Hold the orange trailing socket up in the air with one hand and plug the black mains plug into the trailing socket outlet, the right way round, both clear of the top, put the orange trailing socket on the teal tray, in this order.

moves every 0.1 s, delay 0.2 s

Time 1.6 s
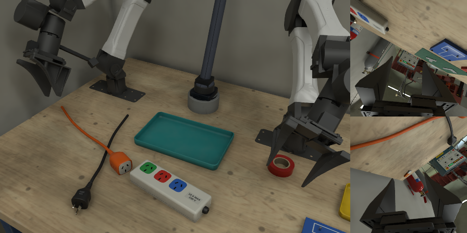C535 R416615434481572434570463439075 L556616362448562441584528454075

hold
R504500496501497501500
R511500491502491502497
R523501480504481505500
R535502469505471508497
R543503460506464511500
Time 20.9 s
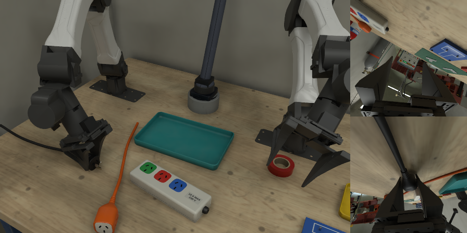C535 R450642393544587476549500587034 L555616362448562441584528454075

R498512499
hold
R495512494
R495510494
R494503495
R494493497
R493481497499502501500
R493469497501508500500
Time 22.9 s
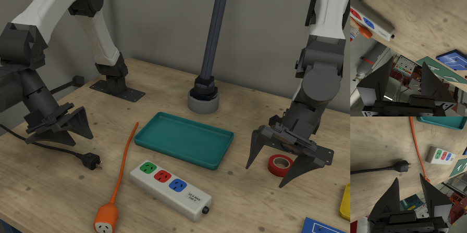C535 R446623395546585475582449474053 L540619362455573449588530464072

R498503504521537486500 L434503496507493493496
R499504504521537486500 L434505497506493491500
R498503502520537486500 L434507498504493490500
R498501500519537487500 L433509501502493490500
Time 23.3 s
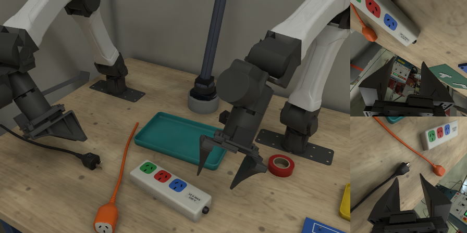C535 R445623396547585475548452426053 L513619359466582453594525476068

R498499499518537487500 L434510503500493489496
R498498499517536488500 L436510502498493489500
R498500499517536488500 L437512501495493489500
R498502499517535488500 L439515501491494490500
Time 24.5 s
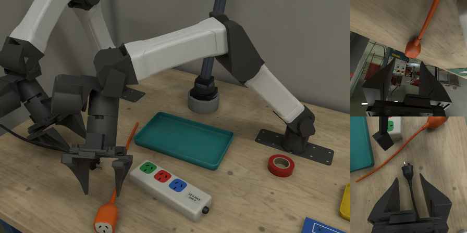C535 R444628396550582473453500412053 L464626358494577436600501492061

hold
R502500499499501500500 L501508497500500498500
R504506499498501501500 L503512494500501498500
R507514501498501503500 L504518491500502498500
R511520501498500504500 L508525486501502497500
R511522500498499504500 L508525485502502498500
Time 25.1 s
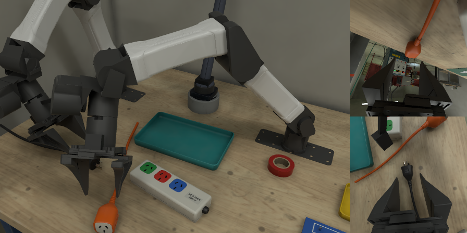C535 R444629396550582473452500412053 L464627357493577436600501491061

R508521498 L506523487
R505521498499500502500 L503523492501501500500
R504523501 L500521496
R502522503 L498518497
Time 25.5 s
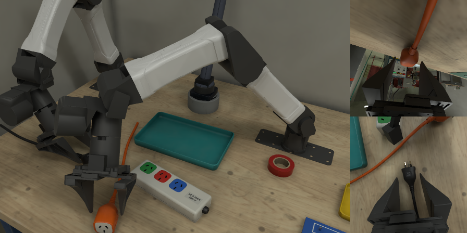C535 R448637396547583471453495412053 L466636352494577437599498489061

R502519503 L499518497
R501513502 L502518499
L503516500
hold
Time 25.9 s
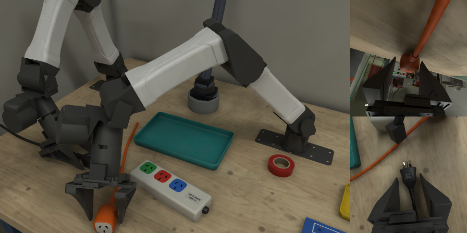C535 R449641396547583470453494412054 L465639351493577436599500489061

R501513502503501501460 L502513500502501498460
R501513502503501501460 L502513500502501498460
R501513502502500501460 L502512499502501499460
R500512501 L502511499501500499490
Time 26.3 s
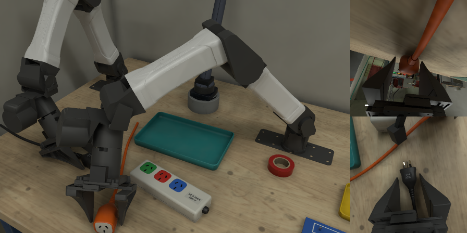C535 R449641396547583470453495412040 L466640351493577437599500488052

L502512500501500499490
L503512500502500499490
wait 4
L502503500
L502493500
L502472499
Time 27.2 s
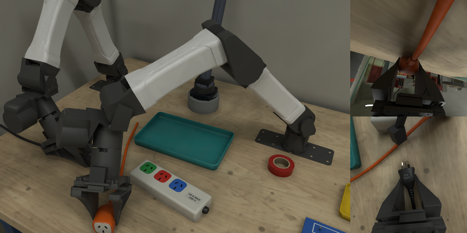C535 R449642396547583470453495412031 L466640351493577437599500488041

L499450497501501500500
R500509502 L496435497500503502500
R500504501 L497434498500508502500
R500489502 L502441498500515499500
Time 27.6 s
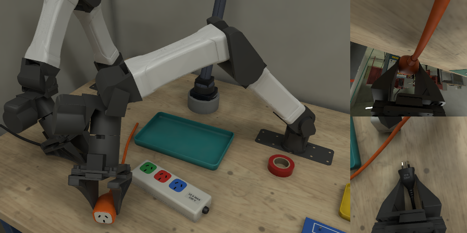C535 R449641396547583470453495412031 L467629351494578438599497487041

R499470502 L506449499499521497500
R499448499 L508457502498526496500
R498433495496500504500 L509463507496528496500
R498428495493498505500 L508468512493528495500
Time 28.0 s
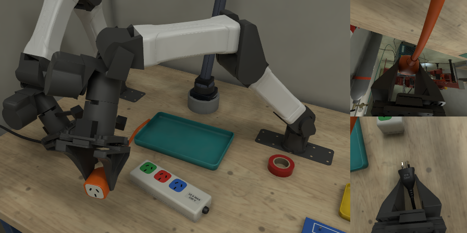C535 R450636398548584474453500412031 L467612350485578440594492466041

R500431499490495505500 L508473515491527494500
R501440502485490507500 L506478522490527493500
R502448504480487508500 L505482529489527492500
R502457505475484508500 L503482534486527492500
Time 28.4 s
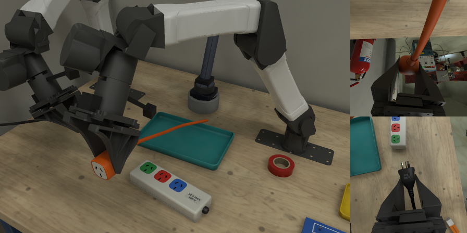C535 R449612396545584468457489411031 L471603355472576442574478436041

R500466506473483507500 L502481536483525493500
R498477506472484506500 L502480536481523494500
R498487508472484504500 L503480535480522494500
R498491509472484503500 L505482535478521495500
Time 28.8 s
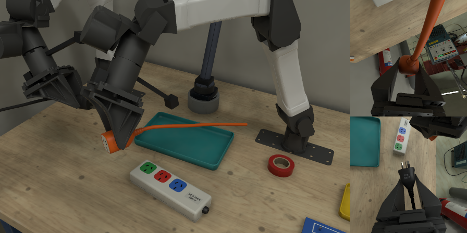C535 R449599398545576453478458412031 L472600369462571441543457420041

R498490509471485502500 L506483537477520497500
R498488512470487501500 L507482540476519498500
R498487516469490500500 L506480542476518500500
R501486519469496500500 L505480543475518501500
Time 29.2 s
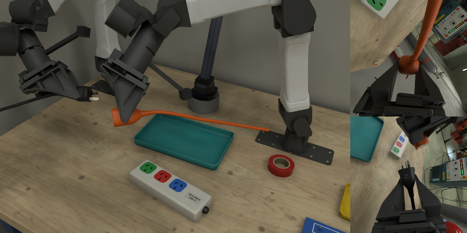C535 R448597402554558439496430429031 L473597384449558436514433427041

R506486522470501500500 L504481543475517502500
R515486524475508501500 L503483542476516503500
R522488523481512500500 L503485537479513504500
R520490518488511500500 L503487526484509504500
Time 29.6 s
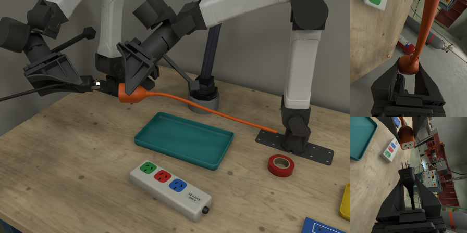C535 R449593409556532424498408460031 L474593402434539436496413451041

R514495510494507500500 L503488514491505504500
R507498504498504500500 L503489506
L503490501498500503500
hold
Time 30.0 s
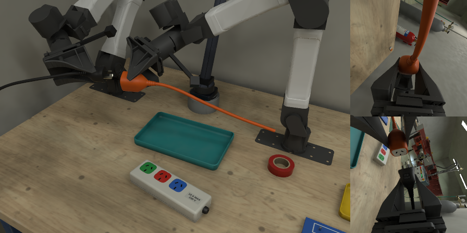C535 R455590415545521413493404473031 L474591411425526439493405468041

hold
hold
hold
hold
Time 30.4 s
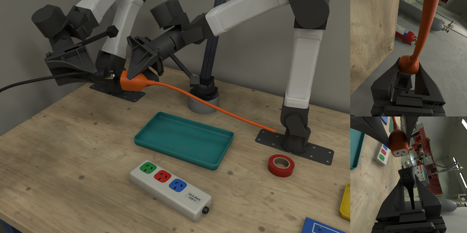C535 R455590415545521413492404473031 L474591411425526439493405469041

hold
hold
R503499499
R505500498499501501500
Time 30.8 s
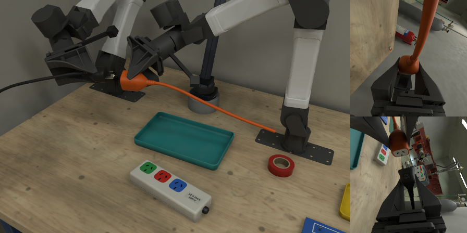C535 R455590415545521413492404473031 L474591411425526439493405469041

R507501498499503501500
R508502497500504501500
R508502496500503501500
R507501496500502502500
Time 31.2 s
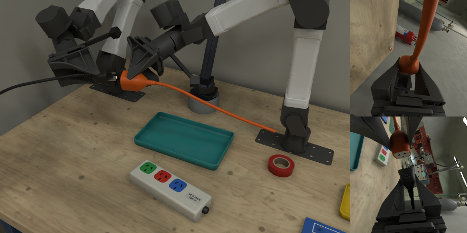C535 R458592414542523412492405471031 L474591411425526439493405469041

R505500498499502501500
hold
hold
hold
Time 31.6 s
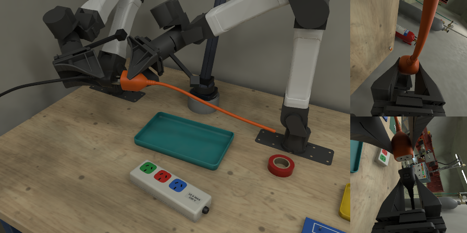C535 R459593413540524412492405470031 L474591411425526439493405469041

hold
R500497499
R500497498
R500496497
R500496497499500500500
R501496497
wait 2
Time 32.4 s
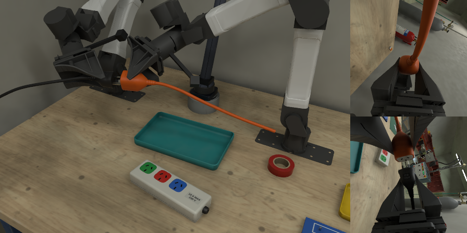C535 R460593413540524412492405470031 L474591411425526439493405469041

hold
R500494499498500500500
R500494499498499499500
R500494500
R501494500498499499500
hold
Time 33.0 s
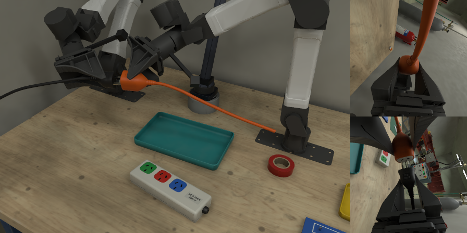C535 R460593413541524412491405470031 L474591411425526439493405469041

hold
R500494500498500500500
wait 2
R498495499
R497496498498501500500
R497495498
R497495498498501501500
hold
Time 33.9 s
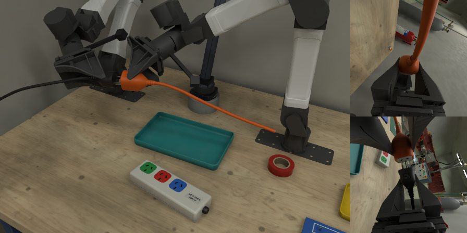C535 R460593413541524412490405470031 L474591411425526439493405469041

R498495498
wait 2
R500496497
R503496497499500501500
R504496497
R505496497
R504496498498499501500
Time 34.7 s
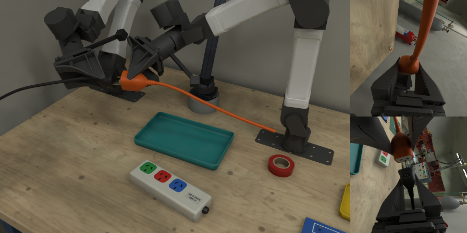C535 R460593413541525412490405469031 L474591411425526439493405469041

R504496499
L502492501
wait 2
R502497500
R500497501
R499496501497498501500
R500495501
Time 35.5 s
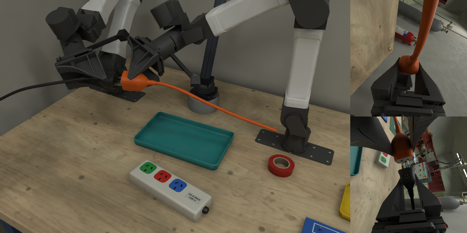C535 R461593412540524412490405469031 L474591411426526438493405469041

hold
R499496500
hold
hold
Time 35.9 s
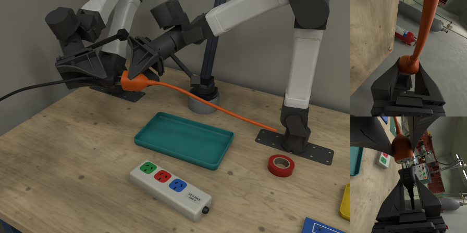C535 R461592413541524412491405470031 L474591411426526438493405469041

hold
R501497499
R502497498498500501500
R503497497
R505497497
R505497498498499501500
R504497499
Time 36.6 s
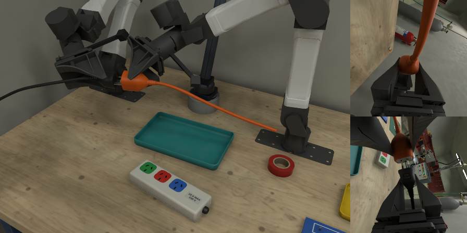C535 R461592412541524412491405470031 L474591411426526438493405469041

hold
R502497499499500501500
hold
hold
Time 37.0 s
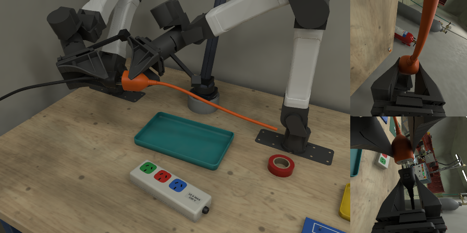C535 R462592412541524412491405470031 L474591411426525437493405470041

R510496503499495500500 L493491510503505505500
R518495507499491498500 L486490517506508507500
R526494512499486497500 L480488524508512509500
R533494517499482496500 L473485531511516512500
